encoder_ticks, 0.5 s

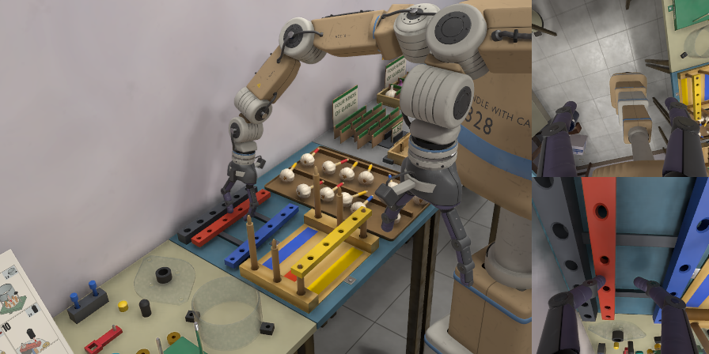R joints 65 72 -121 63 -20 17 -10, 307 -625 42, 24 5 -97, -25 97 -1, 41, tips 0 -30 146, 0 27 146. L joints 133 0 -116 80 -72 46 -102, 399 92 430, 0 0 -100, 0 -100 0, 126, tips 0 75 146, 0 -74 147. Torso joints 634. Base. Camera 917 538 994, -43 -72 -54, -82 56 -8
2784,2873,666,2766,1817,2241,1939,41,0,-30,146,0,27,146,3560,2047,723,2963,1227,2575,884,126,0,75,146,0,-74,147,634,0,0,2048

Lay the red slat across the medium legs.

2795,2869,668,2733,1797,2276,1926,38,0,-28,146,0,27,146,3560,2048,723,2965,1227,2574,884,126,0,75,146,0,-74,147,634,0,0,2048
